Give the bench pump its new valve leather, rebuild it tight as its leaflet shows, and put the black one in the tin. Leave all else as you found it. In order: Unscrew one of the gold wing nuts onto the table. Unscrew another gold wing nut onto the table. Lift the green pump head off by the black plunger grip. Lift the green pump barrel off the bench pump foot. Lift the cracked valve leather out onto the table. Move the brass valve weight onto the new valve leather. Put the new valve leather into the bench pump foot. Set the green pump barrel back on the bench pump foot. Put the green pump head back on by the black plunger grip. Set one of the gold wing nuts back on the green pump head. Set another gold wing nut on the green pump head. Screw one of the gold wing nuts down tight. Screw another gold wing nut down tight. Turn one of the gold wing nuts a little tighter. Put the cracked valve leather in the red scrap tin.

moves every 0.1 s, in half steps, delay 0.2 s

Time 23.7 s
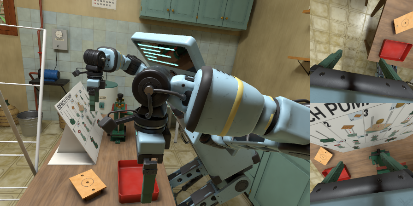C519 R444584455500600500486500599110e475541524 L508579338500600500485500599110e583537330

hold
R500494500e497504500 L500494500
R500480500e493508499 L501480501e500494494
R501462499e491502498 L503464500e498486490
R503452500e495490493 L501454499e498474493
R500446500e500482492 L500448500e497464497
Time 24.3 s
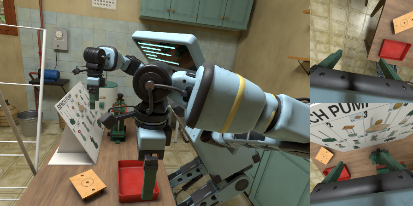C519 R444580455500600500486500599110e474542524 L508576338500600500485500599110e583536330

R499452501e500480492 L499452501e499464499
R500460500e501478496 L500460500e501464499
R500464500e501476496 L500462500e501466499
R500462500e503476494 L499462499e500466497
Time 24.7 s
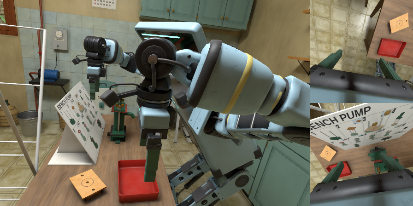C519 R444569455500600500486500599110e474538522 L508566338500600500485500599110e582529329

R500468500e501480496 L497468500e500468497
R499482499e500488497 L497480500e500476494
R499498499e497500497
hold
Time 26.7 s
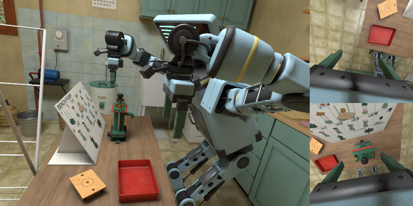C519 R459562484500600500485500599110e488533548 L524558366500600500485500599110e597520356

hold
hold
hold
hold
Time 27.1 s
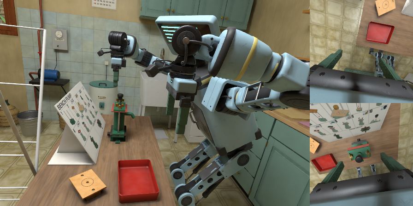C519 R461562488500600500485500599110e490533553 L525558371500600500485500599110e599520361

hold
hold
hold
E499500
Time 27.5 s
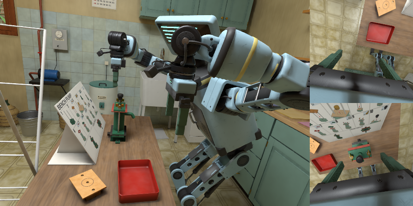C519 R460562488500600500485500599110e490533553 L525558370500600500485500599110e599520361

E486497
E459492
E426485
E400480
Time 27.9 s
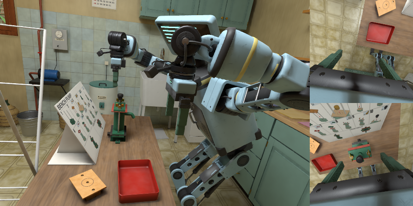C519 R460562487500600500485500599110e490533553 L525558370500600500485500599110e599520361

E392478
E405481
E436487
hold
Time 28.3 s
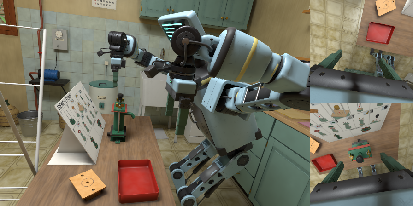C519 R460562487500600500485500599110e490533553 L525558370500600500485500599110e599520361

hold
hold
hold
hold
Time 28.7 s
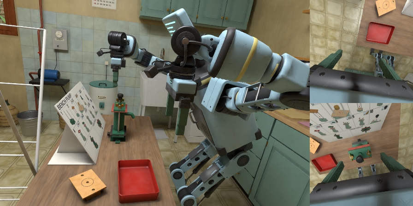C519 R460562487500600500485500599110e490533553 L525558370500600500485500599110e599520361

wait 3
L500500500502504500500
L500500502502508502500
L500500502504512503500
L499500504506516503500
L501502504507522505500e507514495
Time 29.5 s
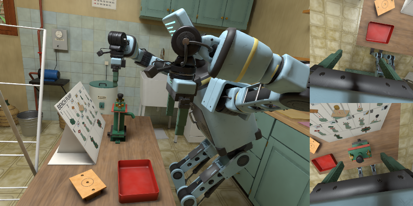C519 R460562488500600500485500599110e490533553 L525558370500600501487499599110e599521361

L501502504507526507500
L499500506507530507500
L499502506509534509500e505524491
L499504508510538512500
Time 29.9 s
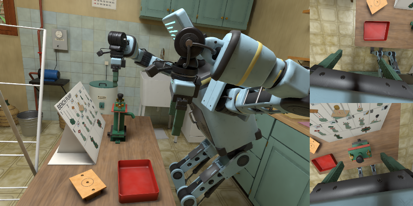C519 R460562487500600500485500599110e490533553 L525558371497600506503494600110e601525359

L499504508510542514500e505532491
L497506508510546516500e503534490
L495508509510548516500e500542488
L493512509509552518500e494546487
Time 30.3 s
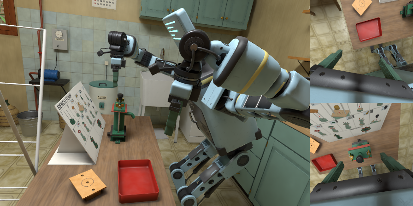C519 R460562487500600500485500599110e490533553 L525559373491599515532489594110e602531357

L488518510511554520500e494554487
L484524512511556522500e486558488
L478532513509556522500e477562489
L473536518509556522500e465560491
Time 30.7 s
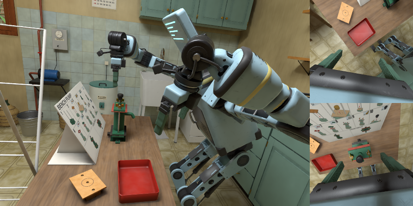C519 R460562487500600500485500599110e490533553 L523561375486595527566489574110e601541354

Re502500500 L468538524507554519500e460558494
L461540529503552519500e450552495
L456536536501552518500e441544499
L455532544499554518500e437538503
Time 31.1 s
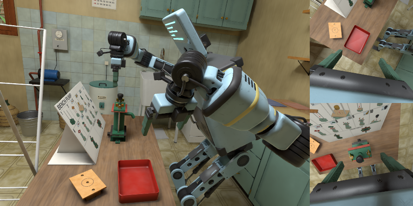C519 R460562487500600500485500599110e490533553 L517569379485591540592498540110e594554352

L454526550497558518500e432528506
L453520554495558519500e428516509
L453516558493558519500e429506512
L455510560491558519500e427498515
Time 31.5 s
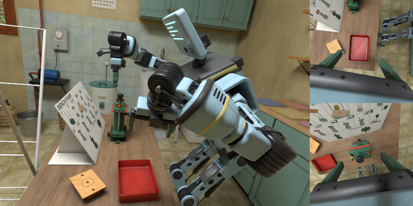C519 R460562487500600500485500599110e490533553 L508576388491589544599511499110e580562353

L457504560489558519500e429490518
L461502559487556516500e432484520
L465498555485554516500e438476521
L468496552483552516500e438470525
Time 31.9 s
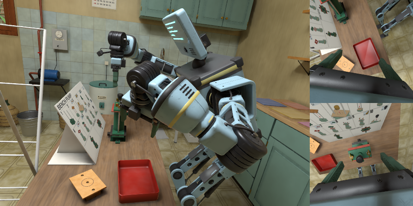C519 R460562487500600500485500599110e490533553 L498578401498591541587522456110e565562356

L471494546482550513500e446468524
L473492543482546511500e452462525
L476490537482542511500e456462526
L481490534482540509500e462462525
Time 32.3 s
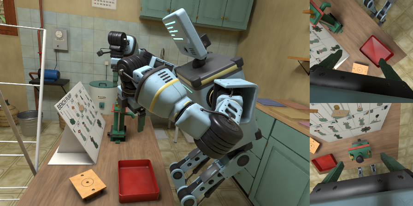C519 R460562487500600500485500599110e490533553 L491577412502596530560522423110e551557361

L484490528481536507500e466462523
L485488522483532508500e472464524
L487490518485528506500e479466521
L490490513485522506500e483470518
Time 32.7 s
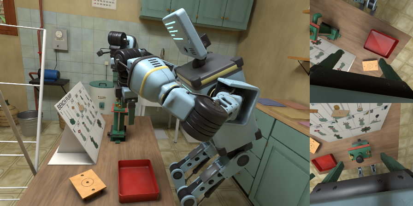C519 R460562487500600500485500599110e490533553 L487575419503599515533513407110e543548367

L493492509487518504500e488476514
L495492509490516502500e490478513
L495496505494512501500e493486509
L497498504496506501500
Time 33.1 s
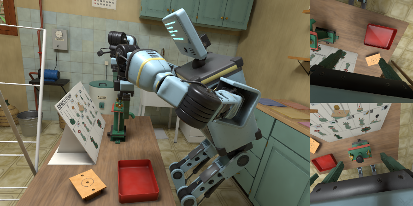C519 R460562487500600500485500599110e490533553 L484573422501600504515504401110e539542371

hold
hold
R500500502500506500460 L498500500500500500460
R501502506500536500460e508474515 L498500498500500500460
